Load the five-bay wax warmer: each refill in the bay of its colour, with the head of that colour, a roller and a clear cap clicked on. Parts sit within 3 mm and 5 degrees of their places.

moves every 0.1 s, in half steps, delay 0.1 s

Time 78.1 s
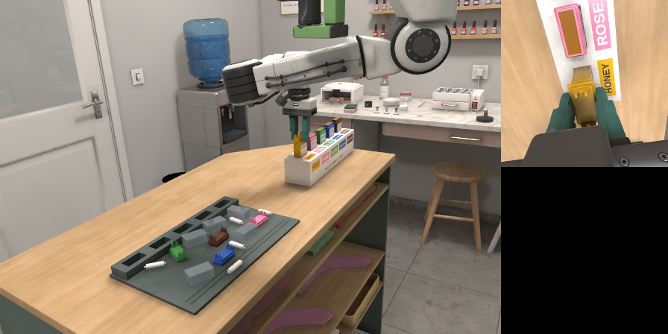C520 R534598569500600500584500445028e494538497

R500510500
R500502500500500500500
hold
hold
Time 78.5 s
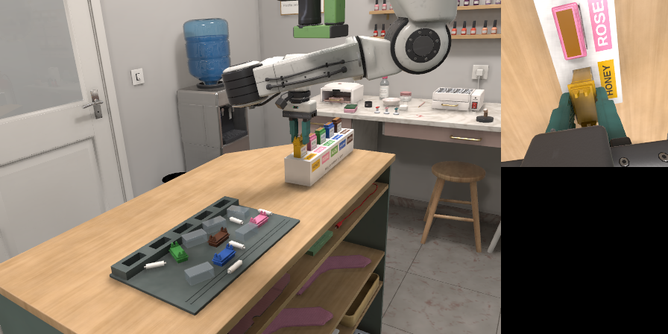C520 R534600569500600500583500445033e494540496

R502500499
hold
hold
hold
R500484500
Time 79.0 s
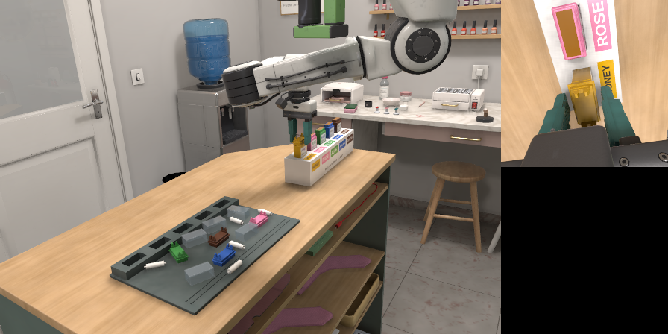C520 R534600569500600500583500445040e494540497

R499466496e496476500
R490450478e490468480
R477446455e484464451
R465468430e486482422
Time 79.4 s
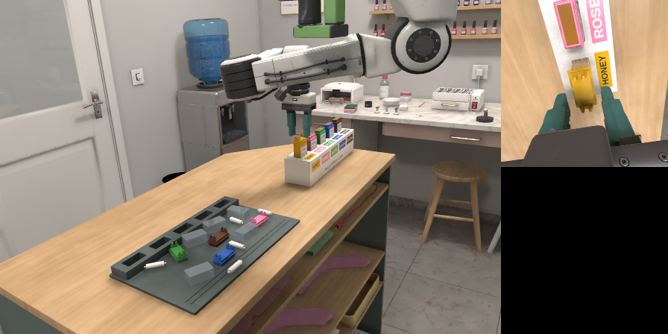C520 R532592566500600500583500445040e493536495

R457498414500502500500e490502399
R455522408e496512386
R455532408498502501500e502516386
R455536410498504501500e510514391
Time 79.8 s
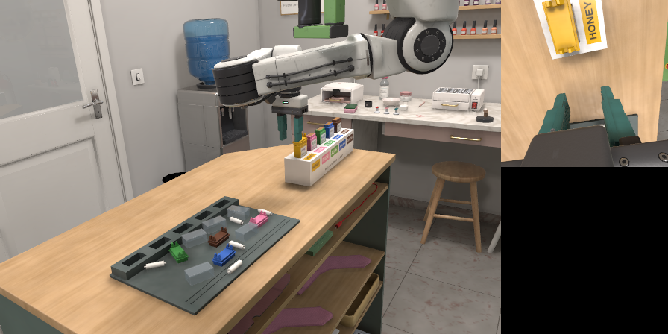C520 R523593548500600501583500444040e491534475

R455540410e517510391
R455542410
R455542410500502500500
R456540412
